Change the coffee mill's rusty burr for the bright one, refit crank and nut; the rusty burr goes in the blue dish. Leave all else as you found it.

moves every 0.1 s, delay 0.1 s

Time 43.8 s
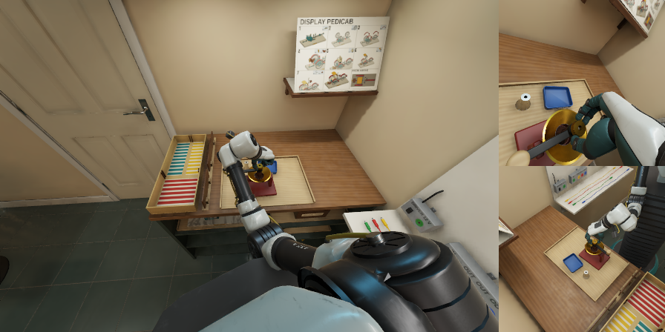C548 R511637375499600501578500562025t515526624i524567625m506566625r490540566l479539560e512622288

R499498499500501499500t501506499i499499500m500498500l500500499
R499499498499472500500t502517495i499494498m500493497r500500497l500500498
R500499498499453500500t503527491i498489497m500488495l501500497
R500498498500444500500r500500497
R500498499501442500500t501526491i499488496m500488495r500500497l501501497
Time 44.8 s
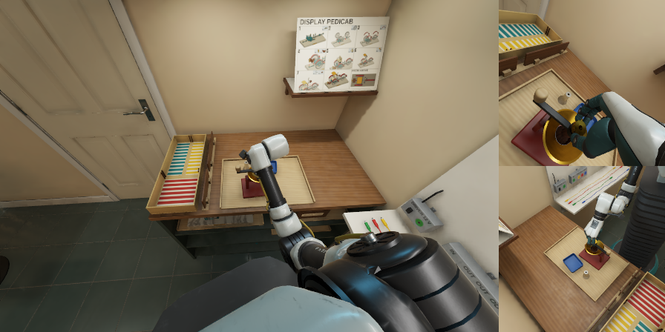C548 R511637375501600500459500591020t517529624i524564625m506564624r491540559l479540553e541627288

R499498499500444501500
R499498499499443501500t499523492m500490496l500501498
R499498499499443501500t499521493i498491497m500491497r499501499
R499498500499442501500t500510498i499496499m500495499l500501500
R499498500500443501500t501499500i500501500m500500499r500500501l500500501
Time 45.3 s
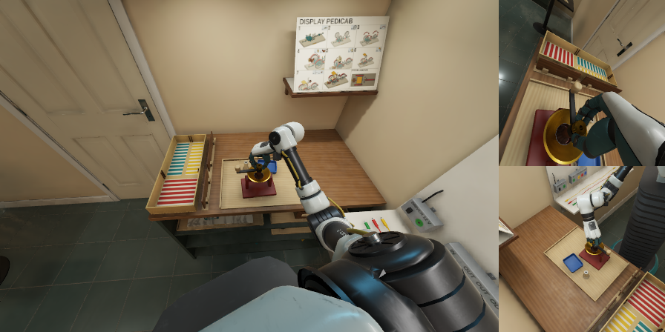C548 R510637375501600500404501529020t515529624i524564625m505565625r490542556l478541551e555618299

R499497499500462501500t501498500i501503500m500502500
R499498499500492501500t500496500i500504500m500504500
R500498498499523500500i500503500
R500498498499544500500i500501500m500502500
R500498498500555500500r500499501l500499501
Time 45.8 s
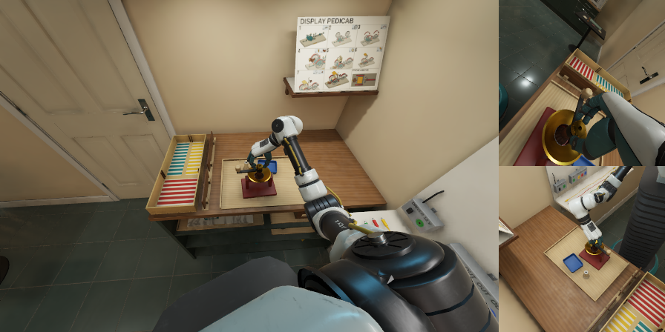C548 R510636375500600500400500507029t517525624i524569625m505568625r490541557l478541552e554614306

R499498498501558500500t499499500i500501500m500501500r500499504l500500503
R498498499501558500500m501501500l500500503
R498499500500556500500l501499503
R498499500500556500500t499500500r500500502l500500502
R499499499500555499500r500500502l500500502
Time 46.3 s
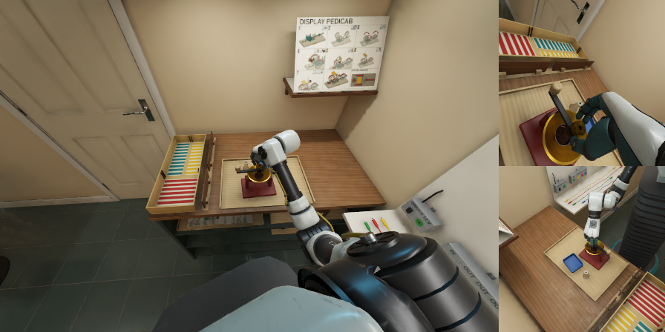C548 R510636375499600500449500586031t516524624i524570625m506569625r491540561l478540556e548625290

R499499499500557499500l500500502
R499499499499558499500r500500502
R499499499499558499500r500500502l500500501
R499499499499557499500l500500501
R498499499500558499500t500505500i500496500m500496500r500500502l501499502
